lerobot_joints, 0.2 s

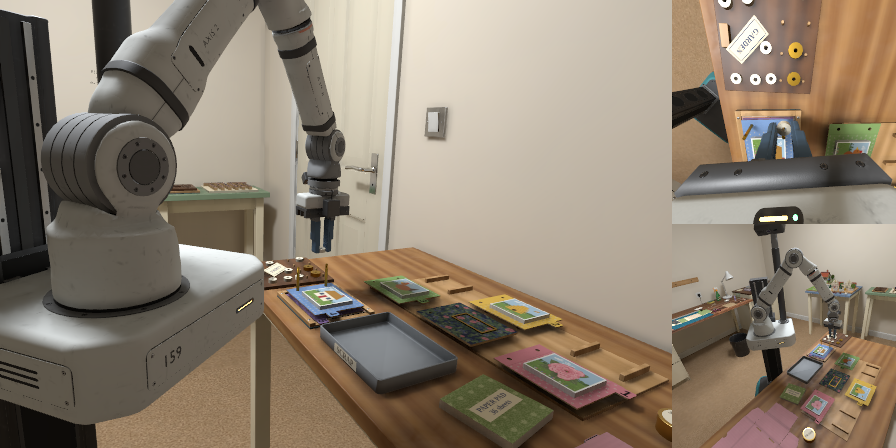R joints -79 34 114 1 32 117, 152 475 103, 0 0 -100, 62 78 0, 19. Torso joints 542. Base. Camera 477 -403 363, -31 93 -22, 94 32 4
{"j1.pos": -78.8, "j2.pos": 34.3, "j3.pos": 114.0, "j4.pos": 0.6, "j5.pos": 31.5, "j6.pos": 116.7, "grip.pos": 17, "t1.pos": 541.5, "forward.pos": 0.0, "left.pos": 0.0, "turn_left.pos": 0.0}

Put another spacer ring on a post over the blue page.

{"j1.pos": -75.7, "j2.pos": 32.8, "j3.pos": 117.0, "j4.pos": 0.6, "j5.pos": 30.0, "j6.pos": 117.0, "grip.pos": 10, "t1.pos": 541.5, "forward.pos": 0.0, "left.pos": 0.0, "turn_left.pos": 0.0}
